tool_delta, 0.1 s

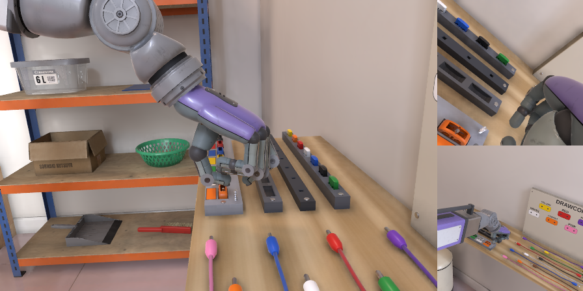R 14 170 392, -2 100 -3, 100 2 -4, 0, tips 18 34 104, 18 62 104, 7 36 86, -8 32 78, -18 32 70. Base. Camera 212, -1 28 96, 100 5 0

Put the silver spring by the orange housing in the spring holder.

R500500505502504502500t500500500i500500500m500500500r500500500l500500501 B500500500
